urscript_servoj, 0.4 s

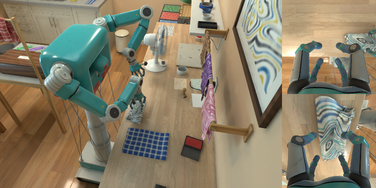R joints 45 4 -64 87 40 -97 -57, 341 33 988, 4 1 -100, -71 70 -2, 81, tips 0 -47 123, 47 0 123, 0 47 124, -47 0 123. L joints 93 53 -127 143 -146 63 83, 308 233 1072, 35 1 -94, 68 -69 24, 50, tips 0 32 123, 32 0 123, 0 -31 123, -32 0 123. Torso joints 680. Base. Camera 582 -909 2011, -16 71 -69, 98 22 -1
servoj([0.7873, 0.0662, -1.1149, 1.5121, 0.7014, -1.6934, -1.0020]) # right
rq_move(91) # right
set_thumb([0.000, -0.047, 0.123]) # right
set_index([0.047, 0.000, 0.123]) # right
set_middle([0.000, 0.047, 0.124]) # right
set_ring([-0.047, 0.000, 0.123]) # right
servoj([1.6254, 0.9282, -2.2199, 2.4962, -2.5533, 1.0984, 1.4511]) # left
rq_move(154) # left
set_thumb([0.000, 0.032, 0.123]) # left
set_index([0.032, 0.000, 0.123]) # left
set_middle([0.000, -0.031, 0.123]) # left
set_ring([-0.032, 0.000, 0.123]) # left
set_torso([0.680])
set_base([0.000, 0.000, 0.0000])

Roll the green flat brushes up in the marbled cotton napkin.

servoj([0.8121, 0.0286, -1.0968, 1.4213, 0.7324, -1.6798, -1.0375]) # right
rq_move(90) # right
set_index([0.048, 0.000, 0.123]) # right
set_middle([0.000, 0.048, 0.124]) # right
servoj([1.6242, 1.0054, -2.1922, 2.5001, -2.5209, 1.0804, 1.3646]) # left
set_middle([0.000, -0.032, 0.123]) # left
set_torso([0.679])
set_base([0.000, 0.000, -0.0001])
